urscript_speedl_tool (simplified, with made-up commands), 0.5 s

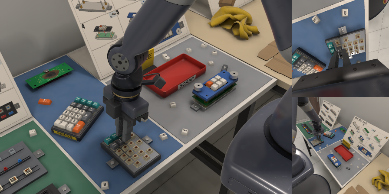R -56 624 573, -8 99 -8, 68 -1 -74, 15. Base. Camera 1477, 0 66 75, 100 0 0

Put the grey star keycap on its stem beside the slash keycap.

speedl(in_tool([0.002, -0.001, 0.015, 0.00, 0.01, -0.01]), a=5)
rq_move(232)
set_base([0.000, 0.000, 0.000])
